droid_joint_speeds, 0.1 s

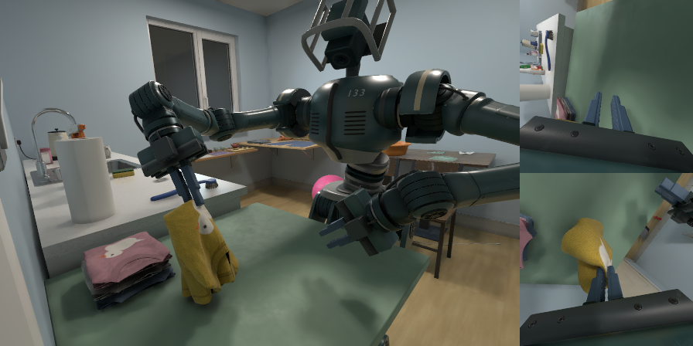R joints 84 8 -65 46 96 -85 -8, 607 7 1039, -3 53 -85, -69 60 40, 6. L joints 51 68 -70 117 -66 47 -149, 371 135 920, 1 -79 -62, -6 61 -79, 18. Torso joints 403. Base. Camera 809 397 1182, -66 -71 -23, -72 69 -5

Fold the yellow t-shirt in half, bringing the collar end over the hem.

[0.06, -0.09, -0.05, -0.19, -0.15, 0.14, 0.39, 0.93, 0.00, 0.00, 0.00, 0.00, 0.01, 0.00, -0.01, 0.83, 0.000, 0.000, 0.000, 0.00]
